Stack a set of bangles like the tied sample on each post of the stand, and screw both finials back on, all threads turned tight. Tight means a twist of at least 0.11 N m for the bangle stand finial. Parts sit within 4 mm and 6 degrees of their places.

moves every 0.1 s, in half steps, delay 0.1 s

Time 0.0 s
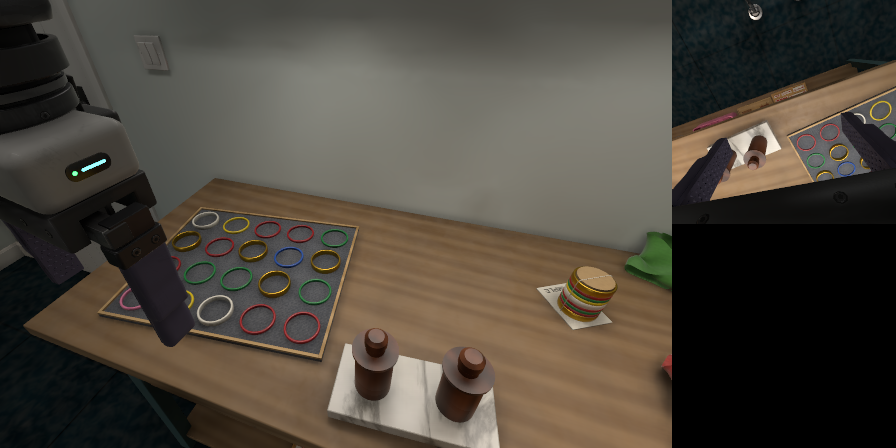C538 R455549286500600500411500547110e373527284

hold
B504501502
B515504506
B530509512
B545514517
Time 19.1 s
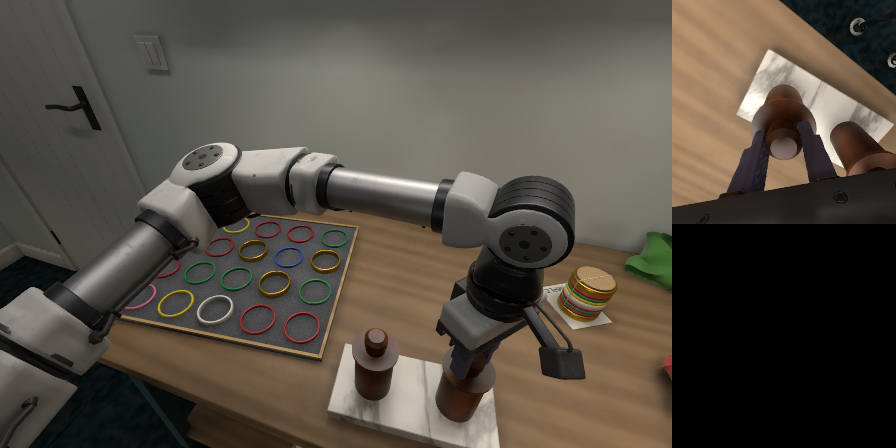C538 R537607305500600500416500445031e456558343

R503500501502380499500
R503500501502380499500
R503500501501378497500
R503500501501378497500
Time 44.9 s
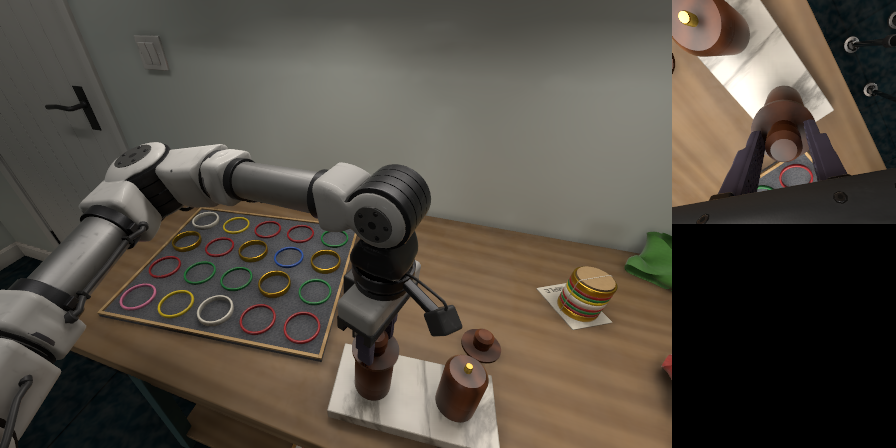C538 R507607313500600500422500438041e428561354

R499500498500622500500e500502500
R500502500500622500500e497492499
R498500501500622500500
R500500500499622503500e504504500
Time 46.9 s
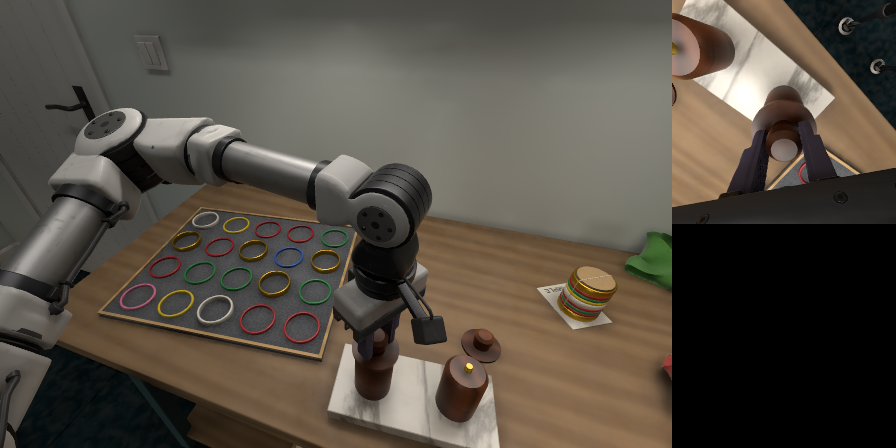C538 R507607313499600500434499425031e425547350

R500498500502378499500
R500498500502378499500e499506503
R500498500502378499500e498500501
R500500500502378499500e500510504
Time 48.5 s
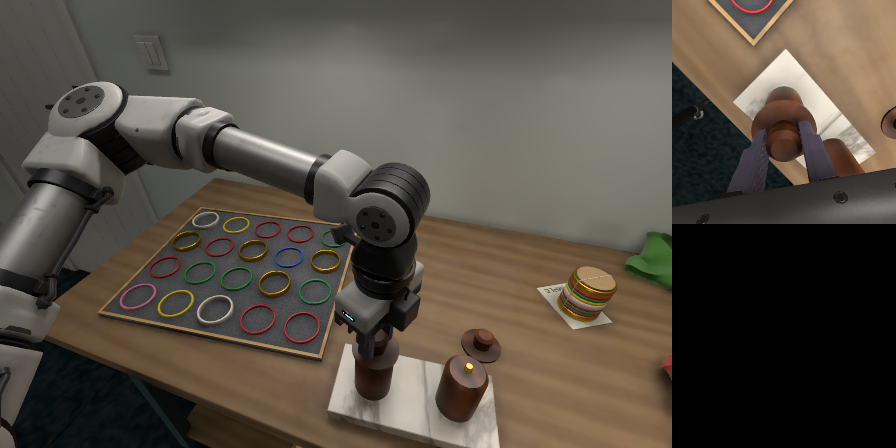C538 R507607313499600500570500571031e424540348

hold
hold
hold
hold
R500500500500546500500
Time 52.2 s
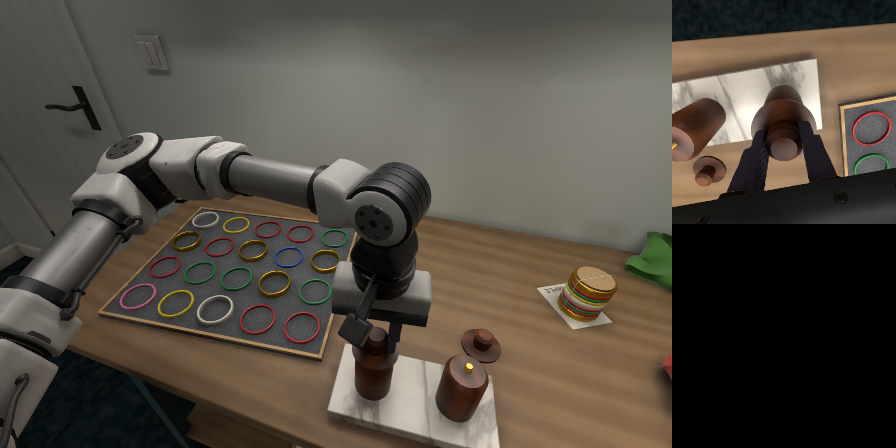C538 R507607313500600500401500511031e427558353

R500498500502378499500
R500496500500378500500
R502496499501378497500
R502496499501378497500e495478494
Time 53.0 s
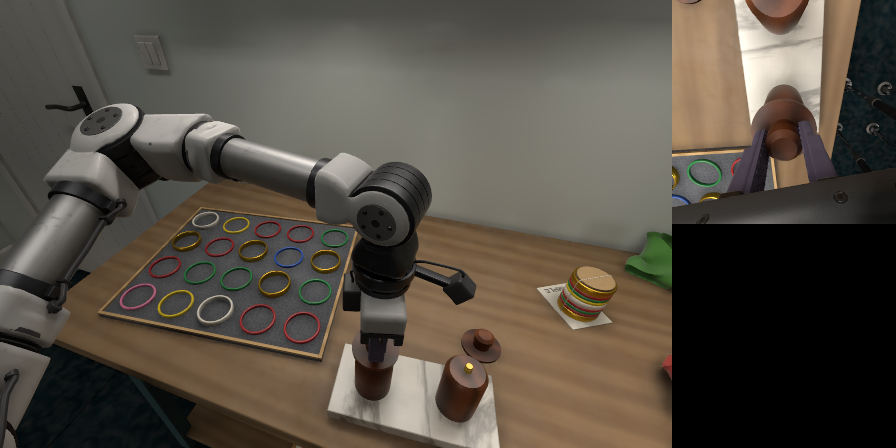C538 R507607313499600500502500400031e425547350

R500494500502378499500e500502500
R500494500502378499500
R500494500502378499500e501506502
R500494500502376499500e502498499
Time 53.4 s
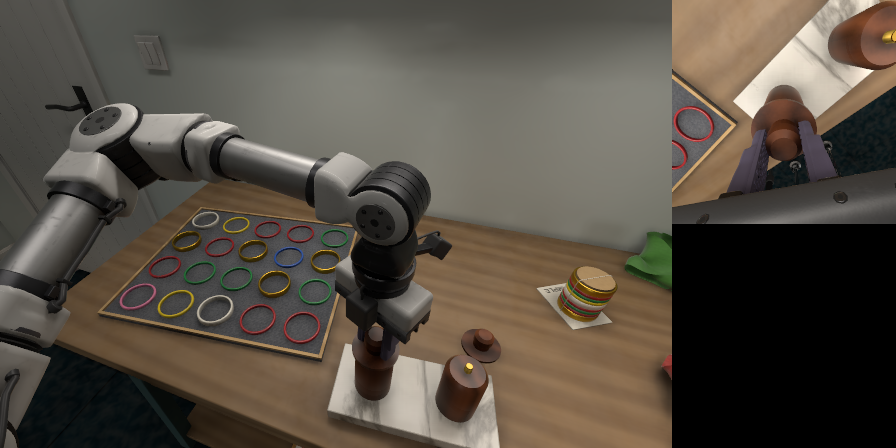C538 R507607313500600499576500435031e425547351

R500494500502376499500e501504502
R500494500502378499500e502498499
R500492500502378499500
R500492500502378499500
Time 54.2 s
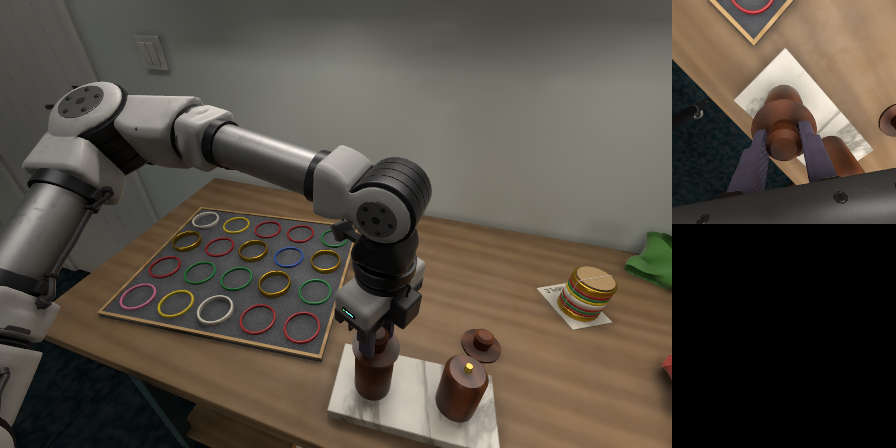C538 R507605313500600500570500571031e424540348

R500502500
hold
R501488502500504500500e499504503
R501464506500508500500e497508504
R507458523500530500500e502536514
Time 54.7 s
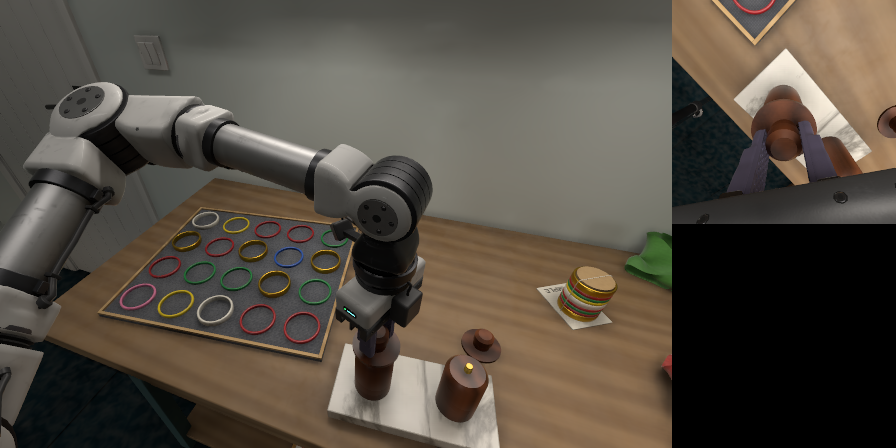C538 R507603314500600500572500570031e424541348

R515472550500568500500e507554519
R526496572498598501500e511556519
R527512580501610502500e510538511
R524528573501614502500e511538510
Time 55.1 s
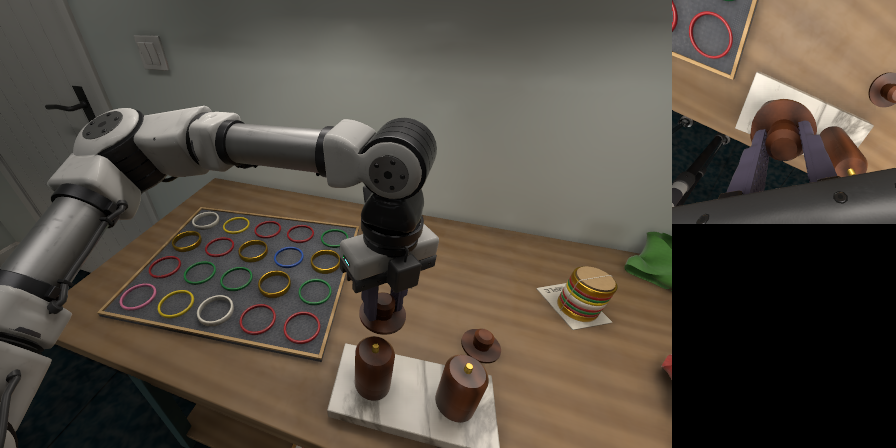C538 R511600326500600499598500519031e426551352

R521544563500614500500
R518558556500614500500
R516570548502614499500
R514576542502614499500
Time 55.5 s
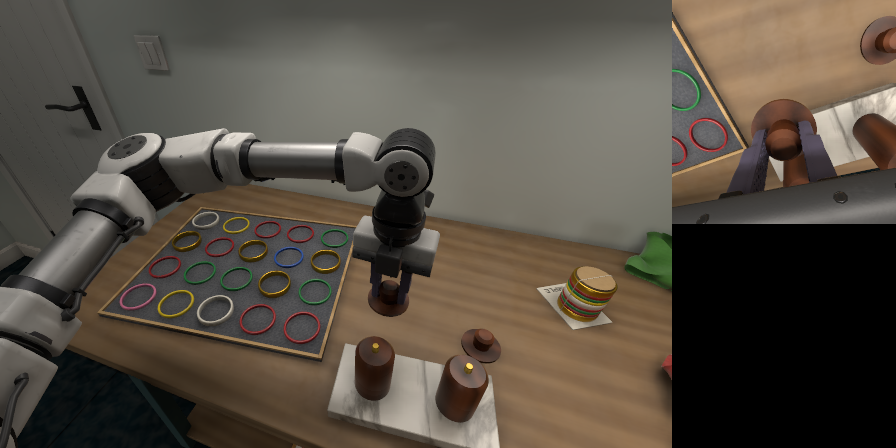C538 R515609336499600500588501452031e427558353

R514580538500614500500
R511580537500602500500
R509580529500582500500
R504572518500552500500
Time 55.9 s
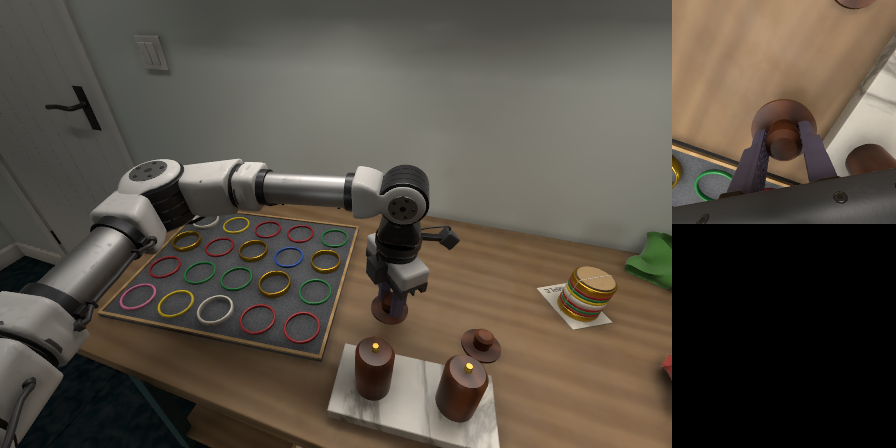C538 R517625344499600500533500405031e428569355

R503560507500524500500
R501540502500506500519
R500518500
hold
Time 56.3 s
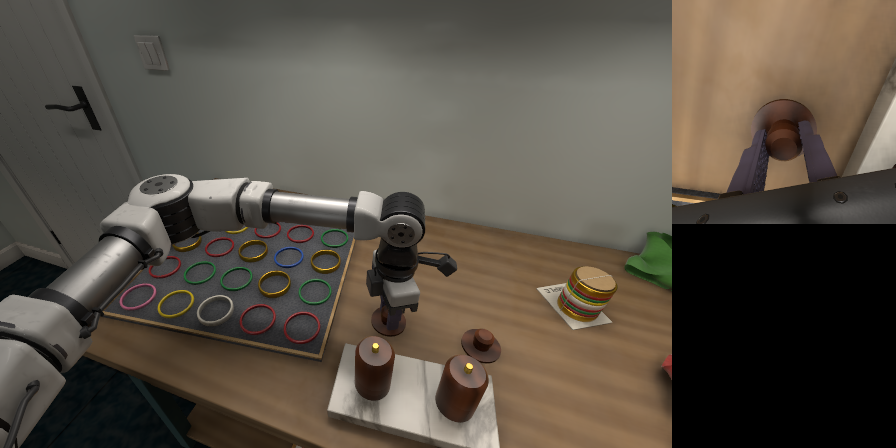C538 R518636345499600500517500401031e429575355

hold
hold
hold
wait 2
R500474500
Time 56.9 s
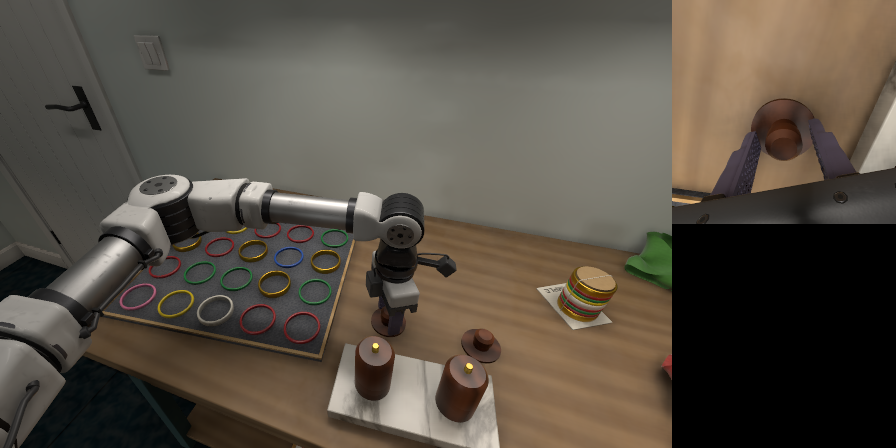C538 R518636345499600500517500401050e429575355

R497450504501500497500
R479438526501494493500
R458448551503486488529e433490508
R440470578505478482500
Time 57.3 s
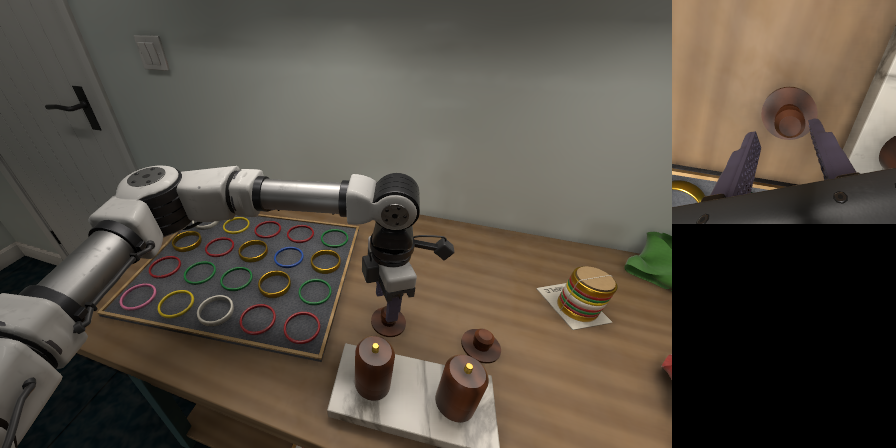C538 R514625350504600501521500402050e422571356

R429494592507474477500
R421506600508474476500
R421508600508474476500
R424508596509474478500
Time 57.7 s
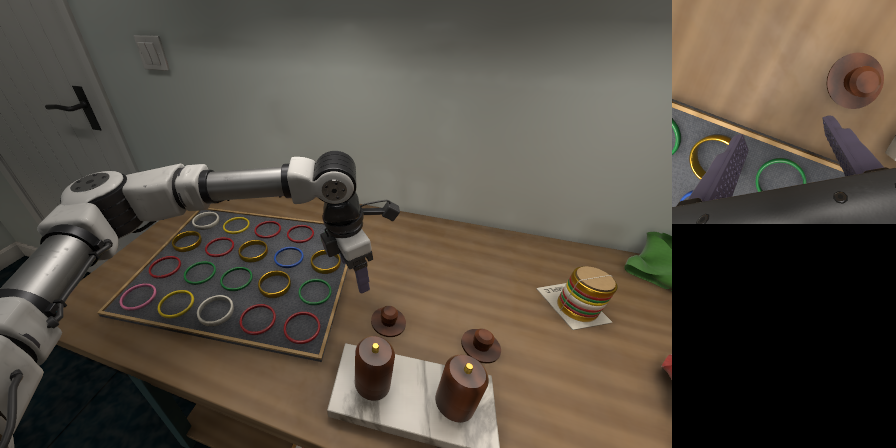C538 R501625367517598507536500407079e404574356

R428506590508476480500
R442504572508480485500
R457504554506486490500
R478502528505492496500
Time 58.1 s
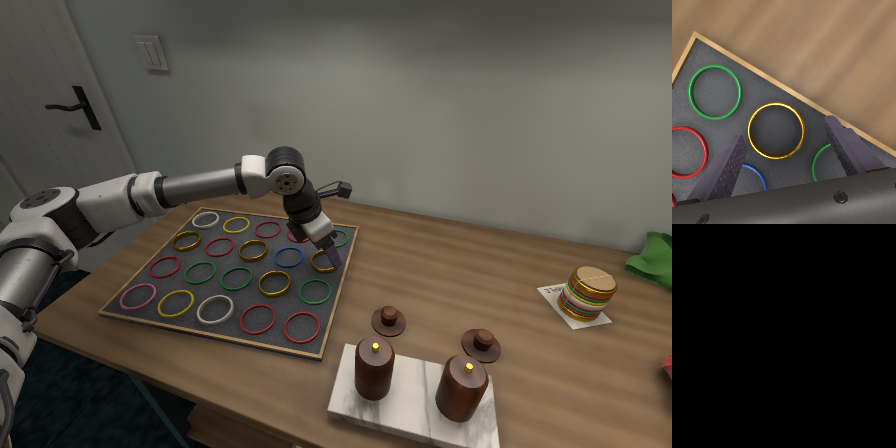C538 R488626383528595516550500414079e386578352

hold
R500500500
hold
hold
R501518493
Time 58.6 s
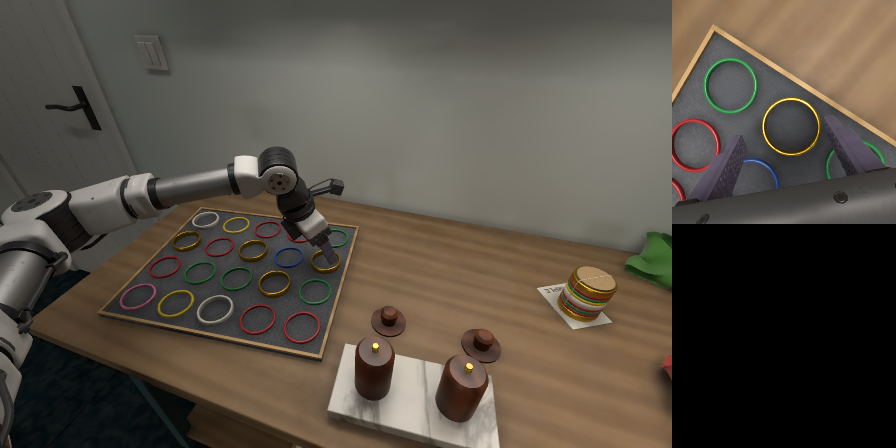C538 R486626386529594518552500415079e383579351

R501534488
R500544491
R500538496
R499524498
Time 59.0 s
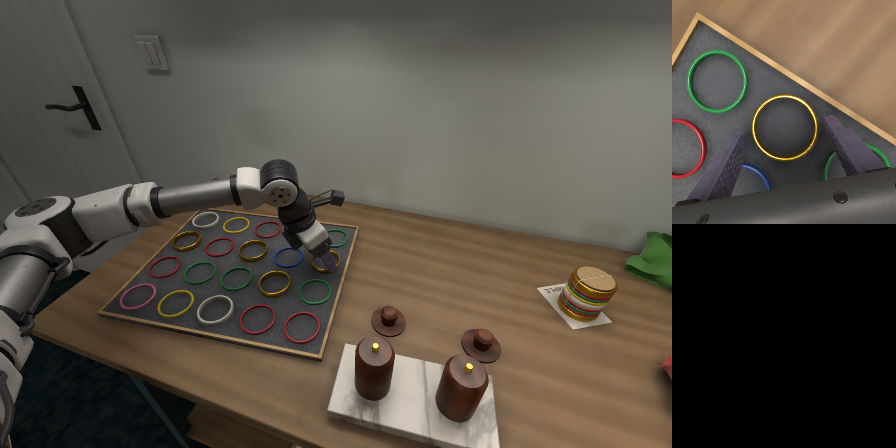C538 R486633384529594518552500415079e383582351

R500510500
hold
R500500500500500500483
hold
hold
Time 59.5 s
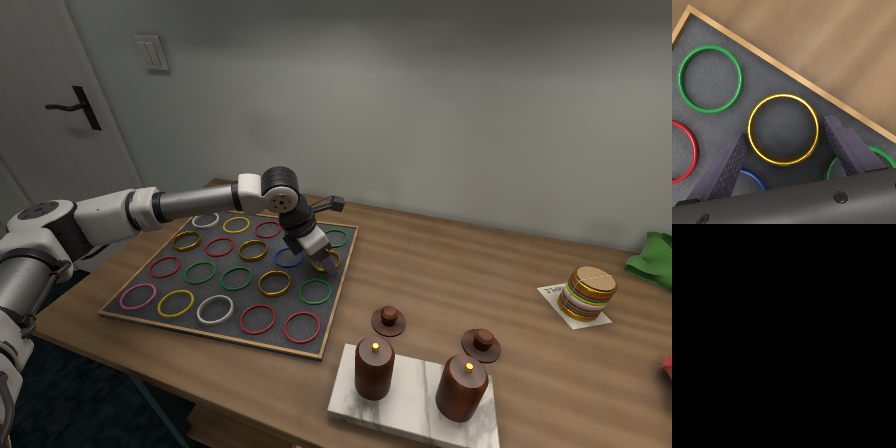C538 R486635384529594518552500415079e383583351

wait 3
R500500500500500500494
hold
hold
R505472496
R509446487500498500500
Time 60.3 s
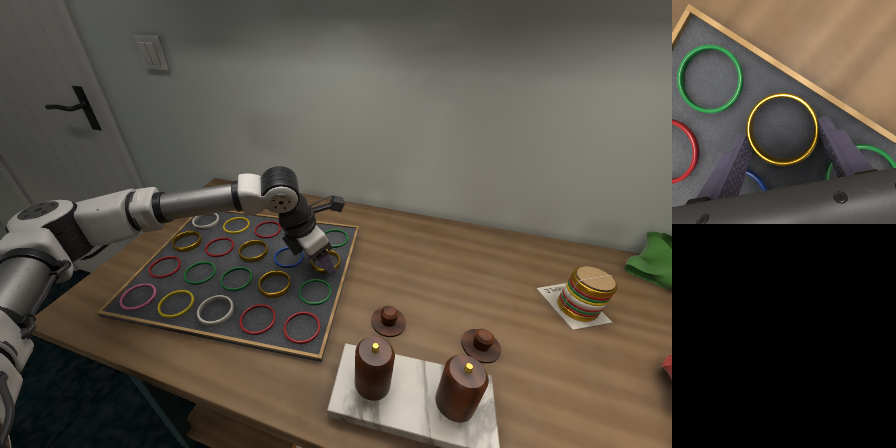C538 R486635384529594518552500415067e382583351

R527428458502492499500
R544430430499488498500
R558434408500484500500e552460515
R563440401500482500500e568464516
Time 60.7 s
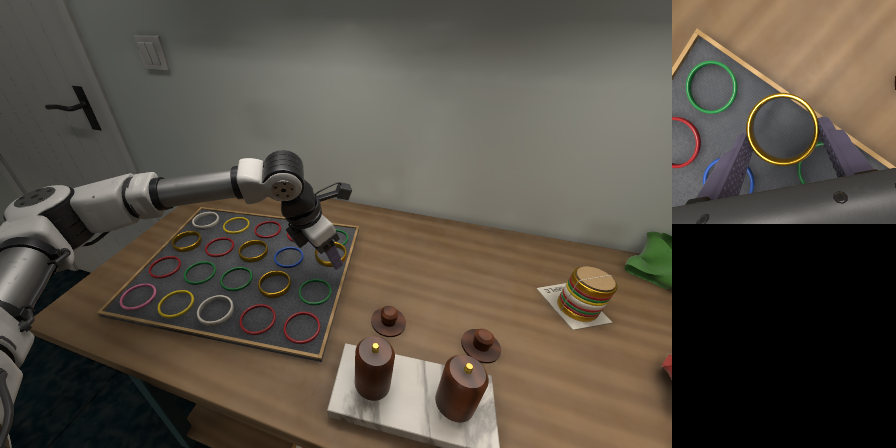C538 R491623376528594520556500417067e386576352

R566444397500480500500e576458515
R567446395500482500500
R567446395500482500500
R568454392500482500500
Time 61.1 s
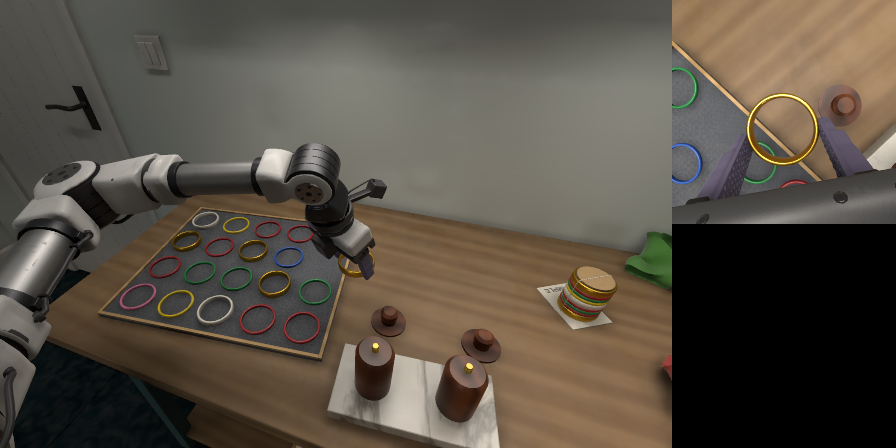C538 R504611356525594523566501425067e401568355

R570466391499480498500
R570478387499480498500
R570490387500480500500
R570496387500482500500
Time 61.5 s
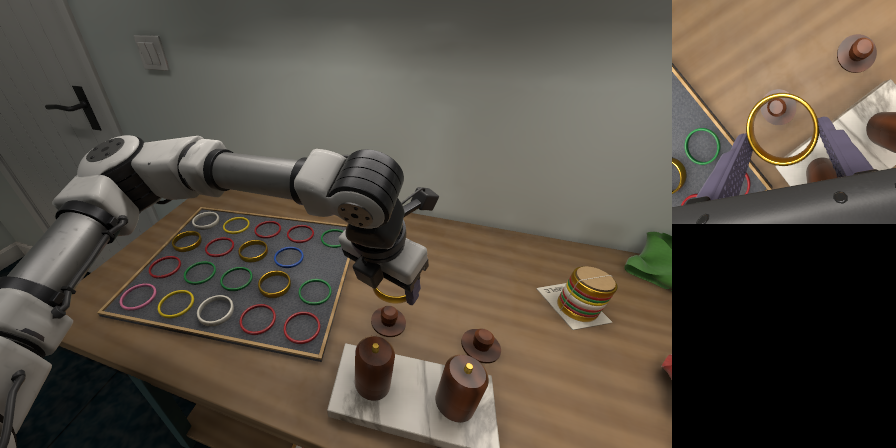C538 R519603331522594527577500436067e429557353

R569500389499482498500
R565500395499484498500e613494459
R552500415499486498500e594496459
R538502440500490500500
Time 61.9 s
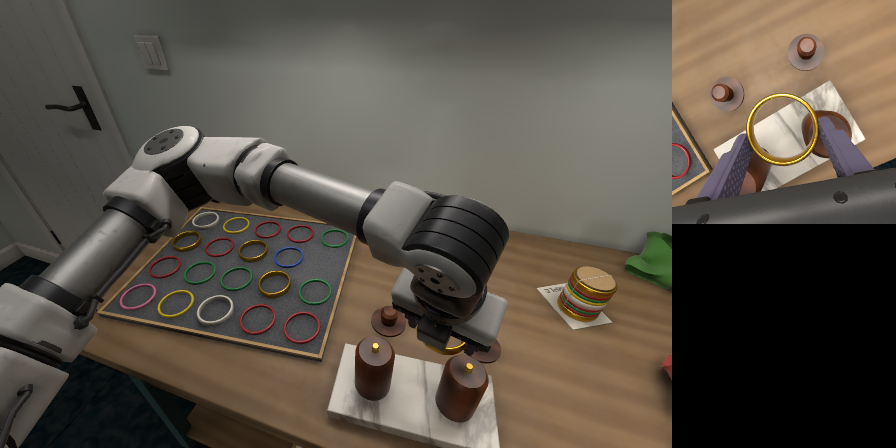C538 R533603310518594529584500446067e451554345

R520500468
R507500488
hold
hold
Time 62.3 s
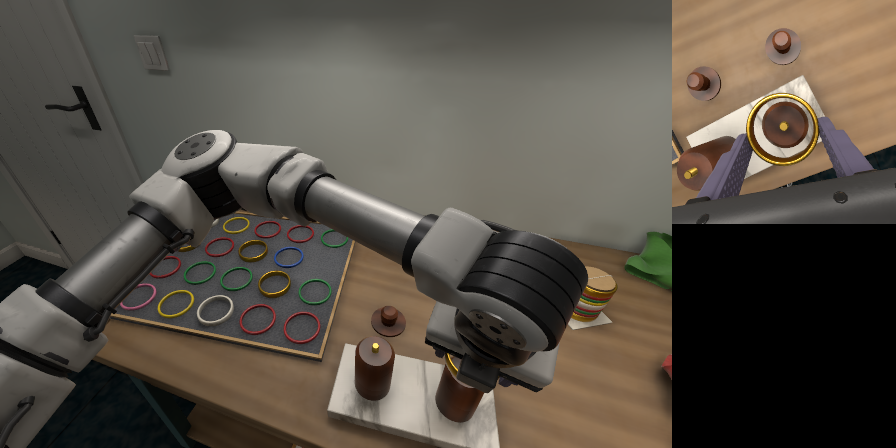C538 R536603304517594530586500449067e456554342

hold
R500524500
R500548500
R500572500
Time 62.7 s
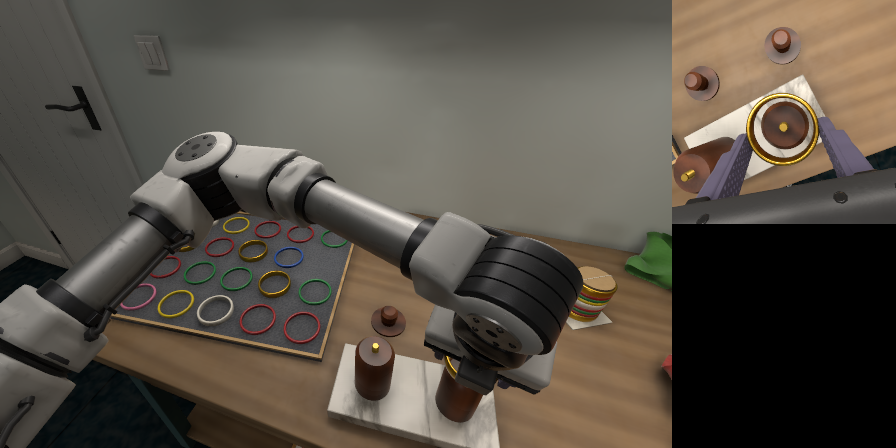C538 R536608304517594530586500449067e456556343

R501580502
R498586501
R500580500
R500566500
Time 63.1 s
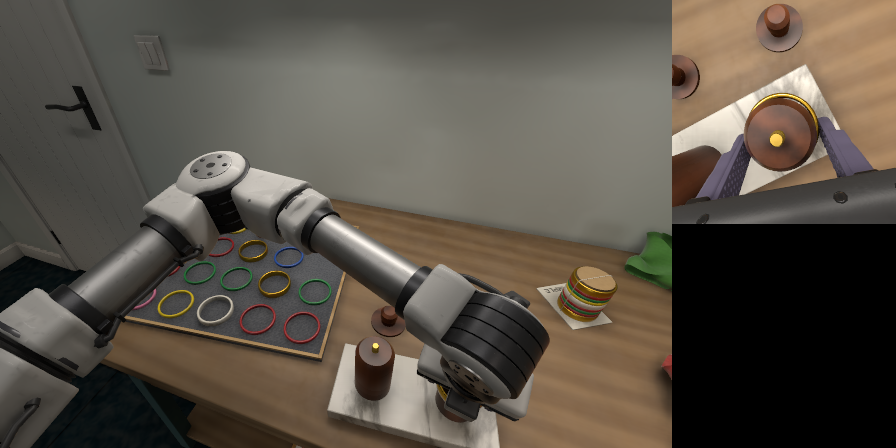C538 R536624304517594530586500449067e457563344

R500548500500500500512
R500526500
hold
hold
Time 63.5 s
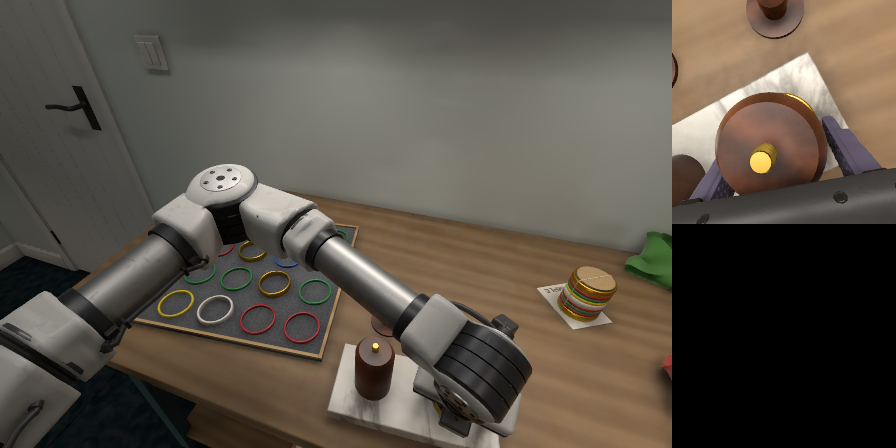C538 R536631304517594530586500449079e457566344

hold
hold
R500470500
R500440500
R500410500
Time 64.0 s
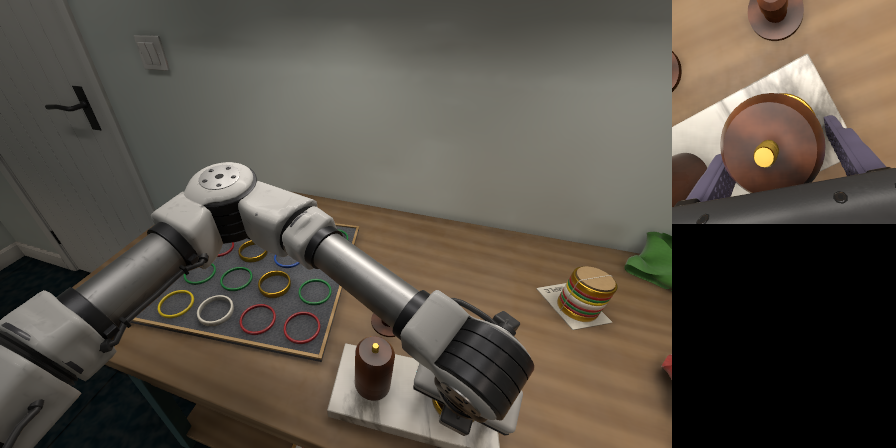C538 R536625304517594530586500449079e457564344

R498402501
R486402509498502501500
R467418520495506503500
R434452543492516506500e420496536
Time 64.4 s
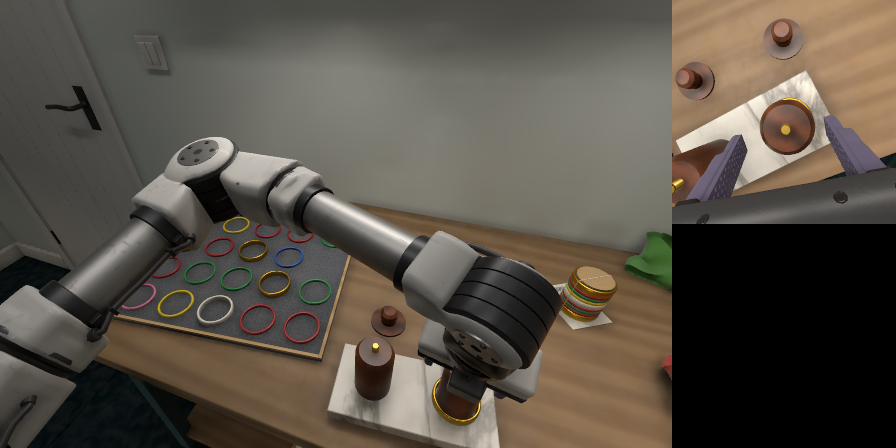C538 R534608305518594529585500448079e455556343

R404482564489522510500e385520551
R385500575486526511500
R382504577486528511500
R381506575486528513500
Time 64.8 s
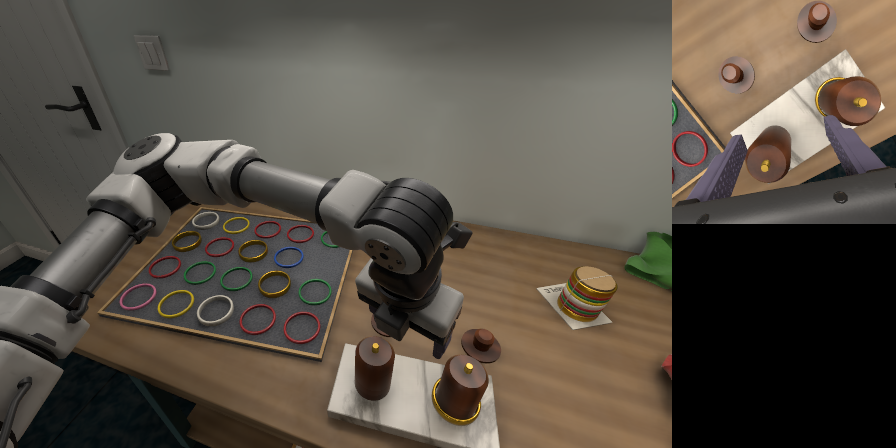C538 R513604319516597517575500434079e426560354

R382510577487528515500
R386528572487528515500e376550504
R392554567488528517500
R408582558490528516500
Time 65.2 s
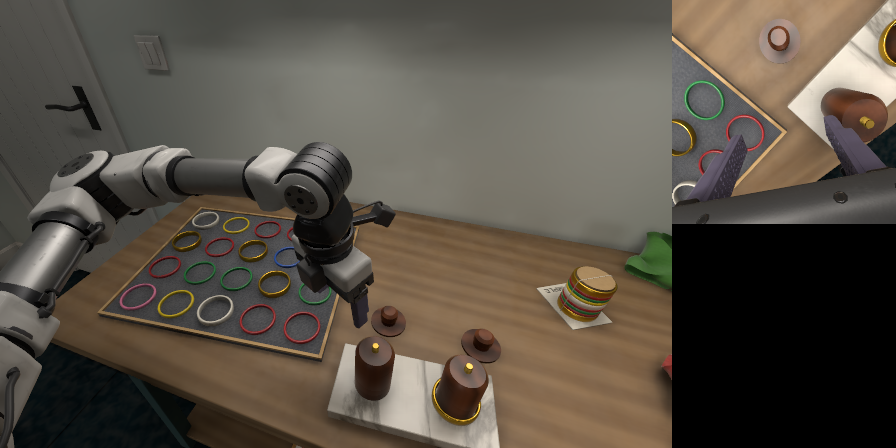C538 R493607332510599507562500422079e406565356

R425596547492526515500
R445586533493520512500
R462564523495514509500
R482534513498508505500
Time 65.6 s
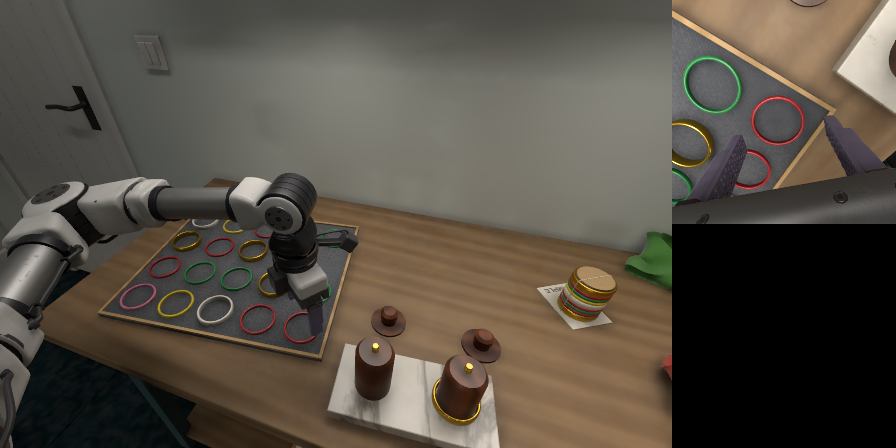C538 R478626341501600500548500412079e389578353

R493512503
hold
hold
hold
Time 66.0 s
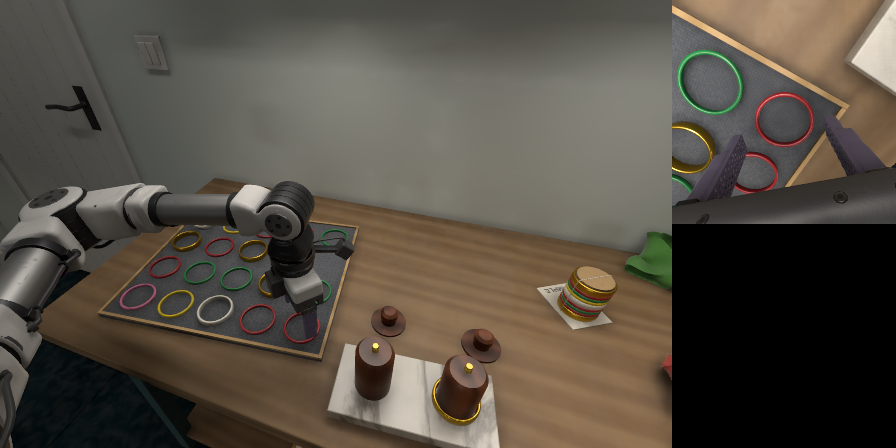C538 R477627341500600500546500411079e389579353

R500518500
R500534500
R500542500
R500536500
R500524500
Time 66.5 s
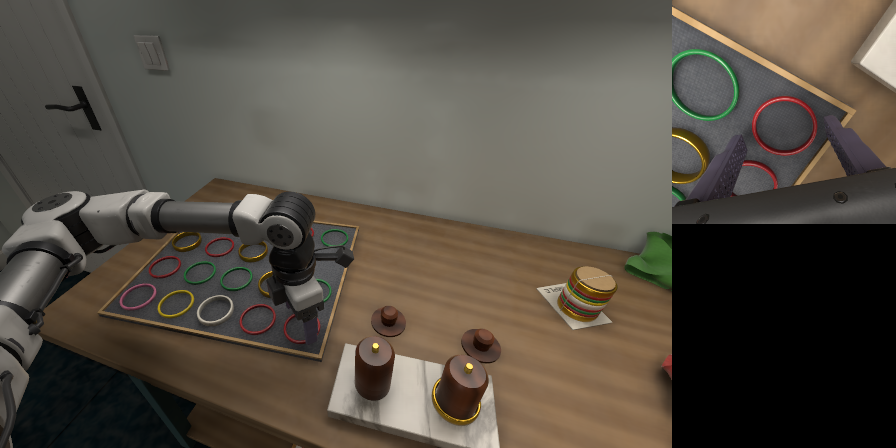C538 R477633341500600500547500412079e388582353

hold
hold
R500498500500500500483
hold
hold
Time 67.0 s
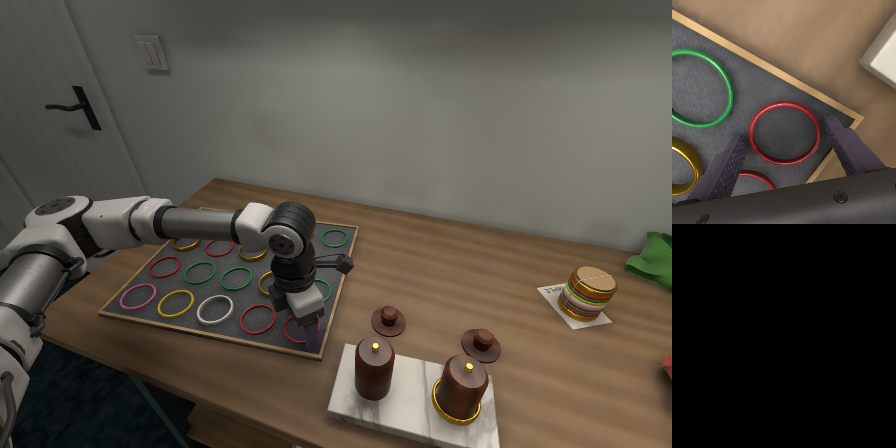C538 R477635341500600500547500412079e388583353

hold
hold
hold
hold
R500500500500500500493
R500500500500500500504
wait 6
R504476498e505496502
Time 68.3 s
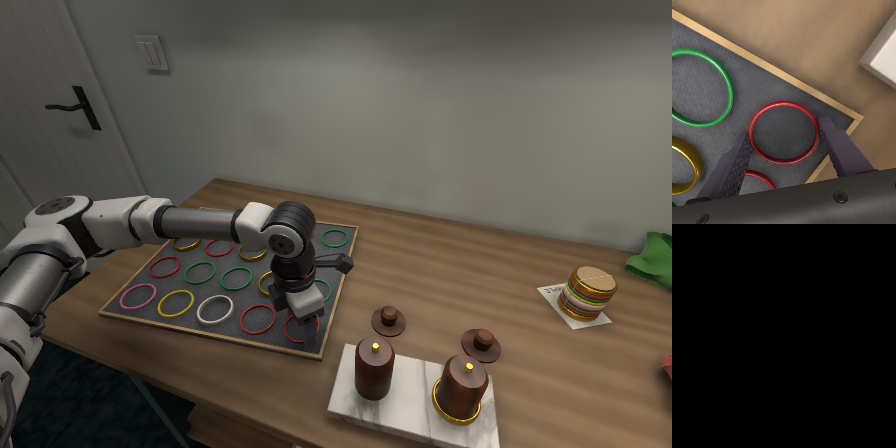C538 R477635341500600500547500412067e388582353

R508448494
R524422484
R541408474
R559402465e567408510
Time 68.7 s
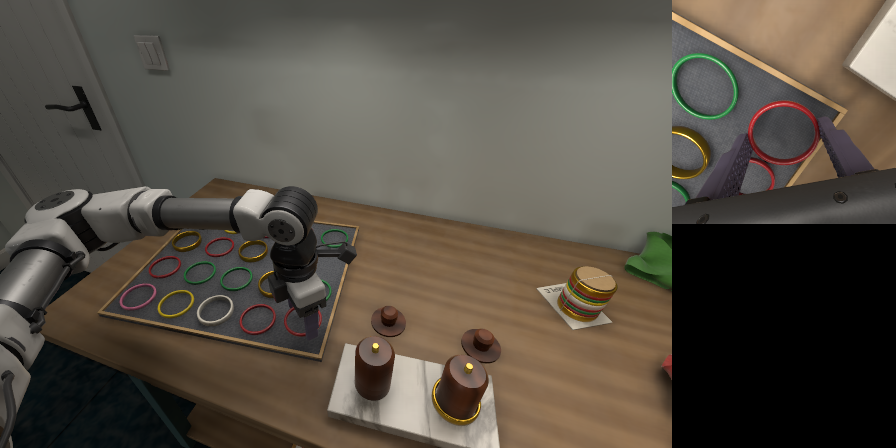C538 R480624339500600500547500412067e394576354

R570406457e580406506
R584422449
R597442442499500498500
R604468439
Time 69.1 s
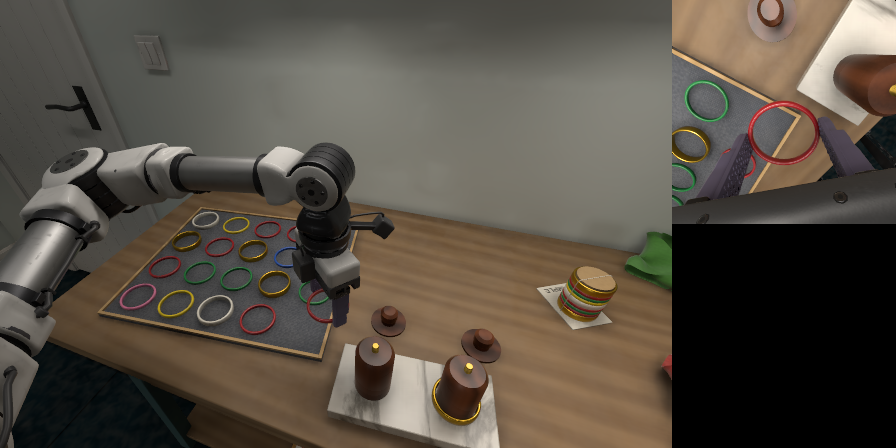C538 R495607330499600500547501412067e413561355

R607486435
R609496432
R610500434
R607500436
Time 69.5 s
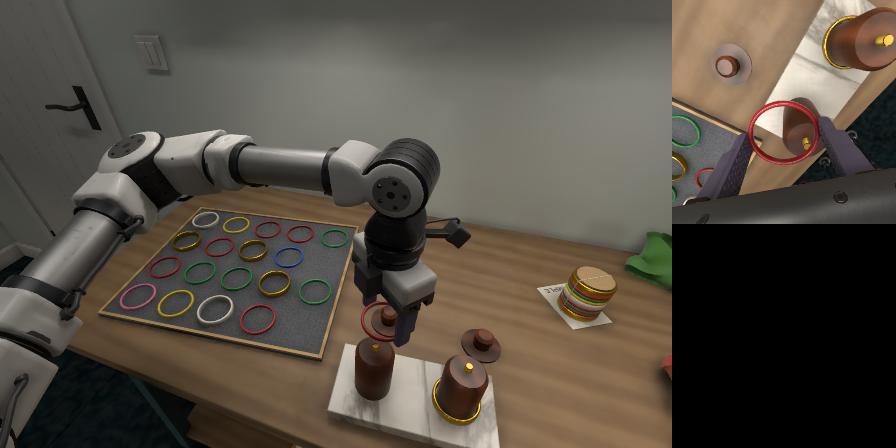C538 R513604319499600500547500412067e431557352

R597502442
R578500454e581504466
R557502466
R530502483
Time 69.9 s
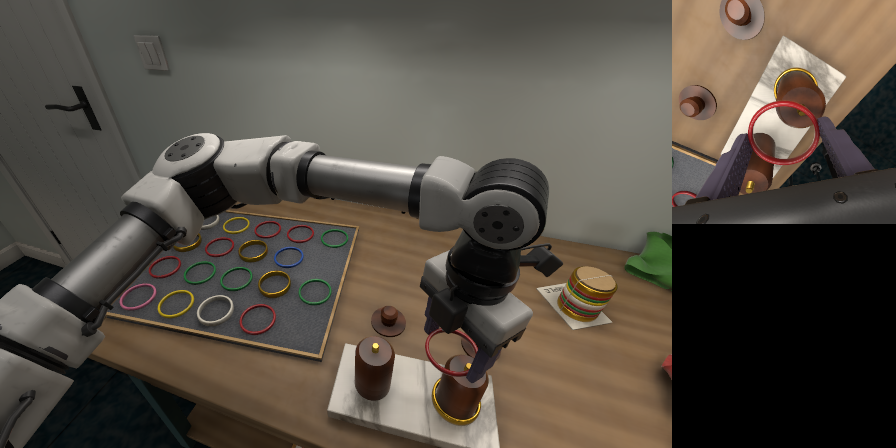C538 R533604307499600500547501412067e452556345

R511502495
hold
hold
R500520500
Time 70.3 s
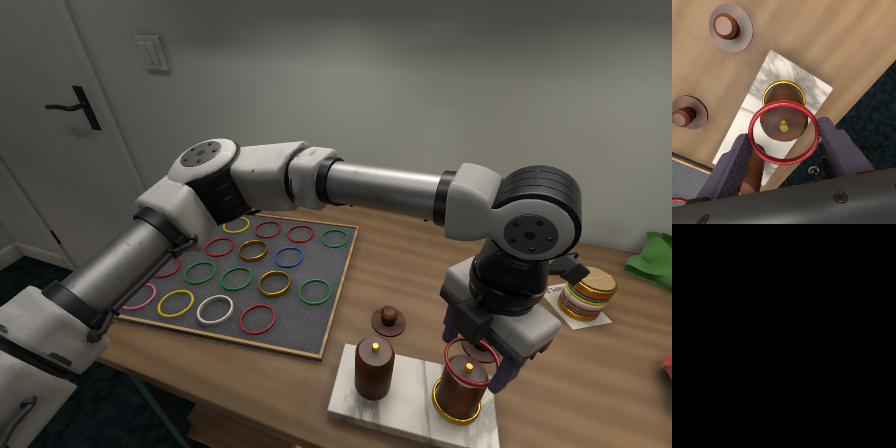C538 R537604305500600500547500412067e456557343

R501542502
R501564502
R501572502
R500574500
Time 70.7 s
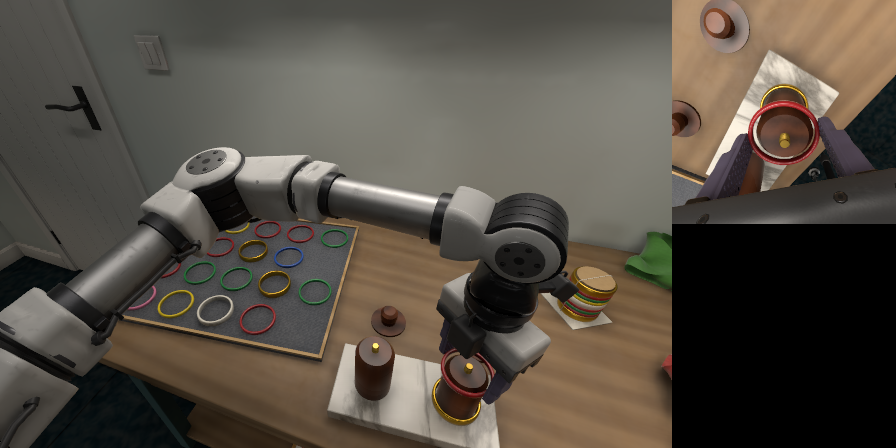C538 R537615305500600500547500412067e456562344

R500570500
R500556500
R500540500499500498512
R500522500
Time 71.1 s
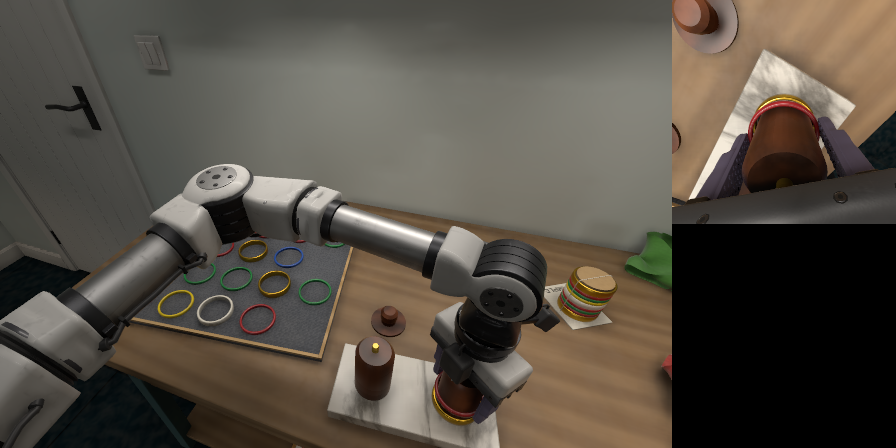C538 R537626305500600500547500412067e456566345

hold
hold
hold
hold
R500472500
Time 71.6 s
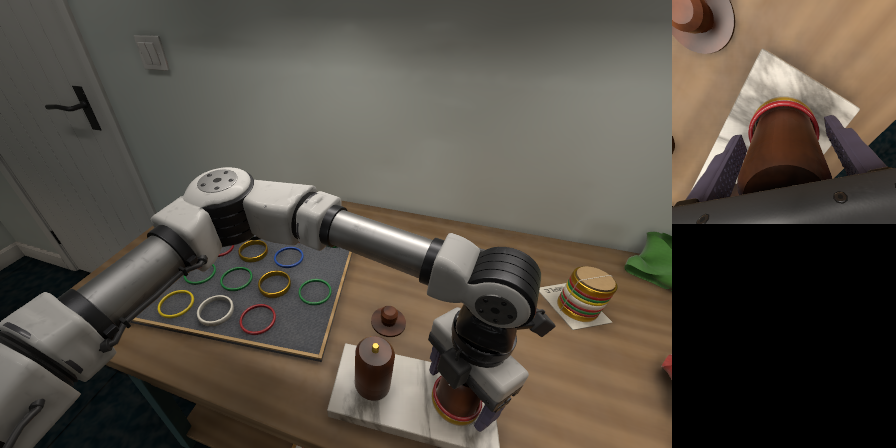C538 R537628305500600500547500412079e456568345

R500440500
R500412500
R495404504
R473414526501502502500
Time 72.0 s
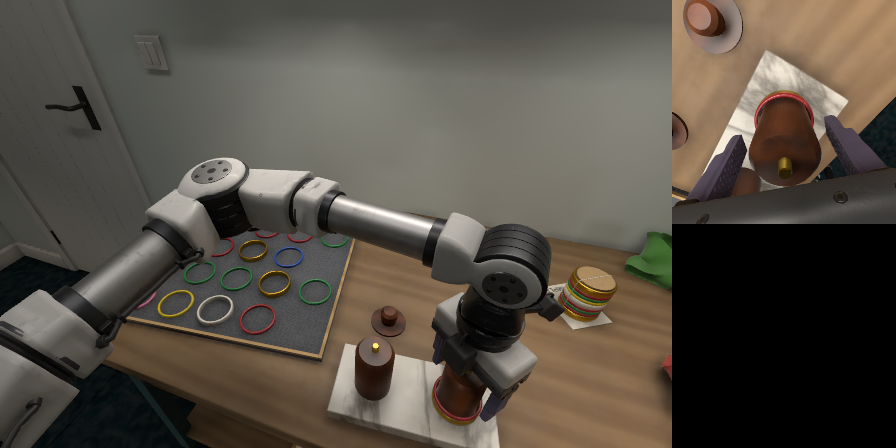C538 R537618305500600500547500412079e456563344

R448436554e442480523
R424468581500504500500e412498538
R411490596500504500500
R404504601500506500500
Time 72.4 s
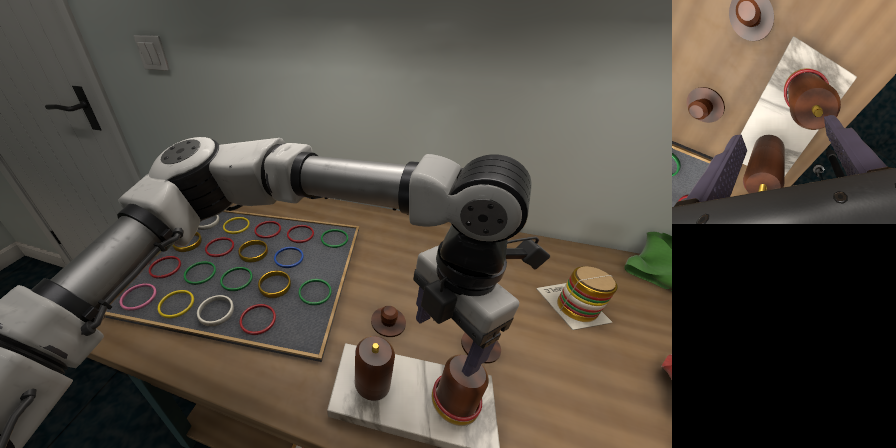C538 R528604315500600500545500411079e445558348

R404510601
R405524599499504503500
R409538597499504503500
R412556593501506502500
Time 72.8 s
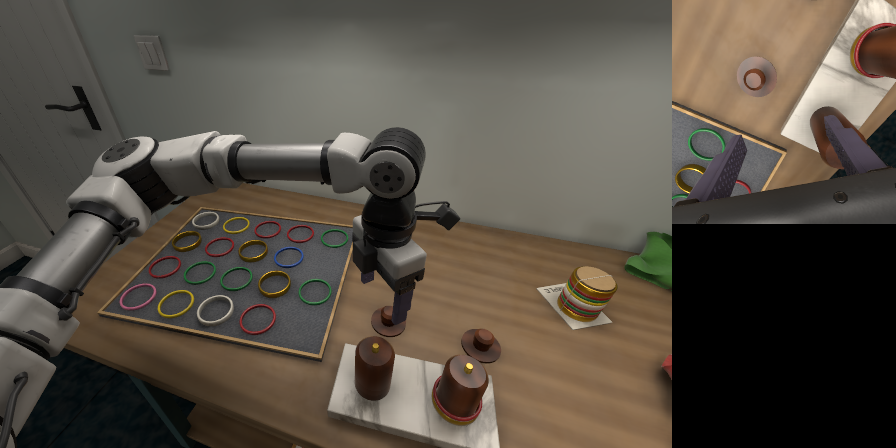C538 R509606335501600500542500409079e422560355

R414566590
R419570585501504502500e415548499
R425566580500504500500
R438554565500504500500
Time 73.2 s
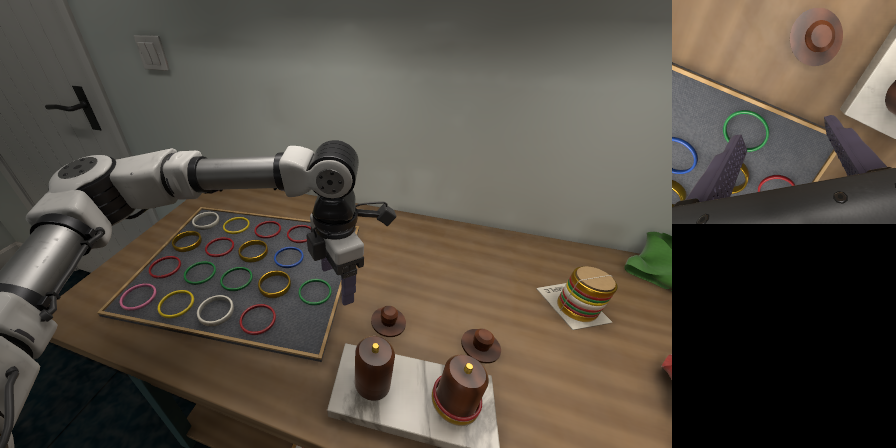C538 R492619353500600500539500408079e402568355

R454538547
R476520525
hold
hold
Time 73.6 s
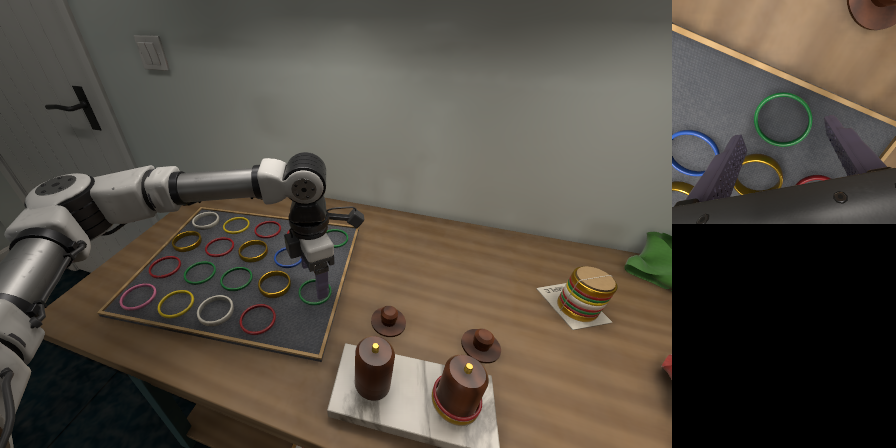C538 R482627363500600500538500407079e393574354

hold
hold
R502518499
R501536497
R499544498
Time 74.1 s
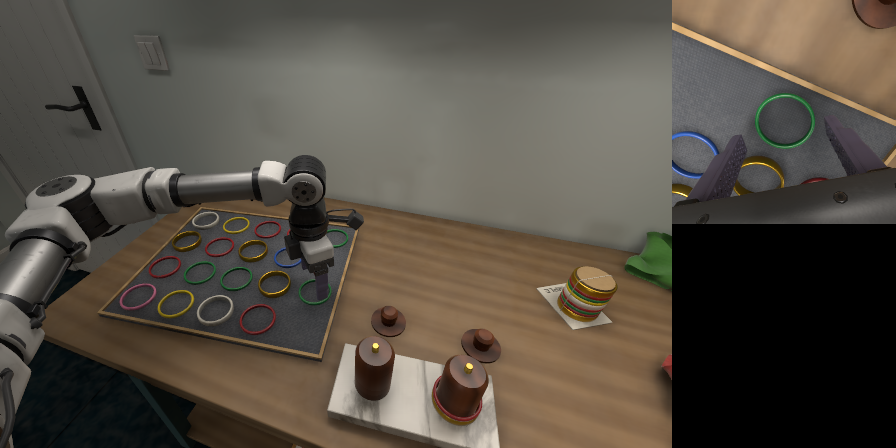C538 R482629363500600500538500407079e393574354

R498538501
R500522500
R500510500
hold
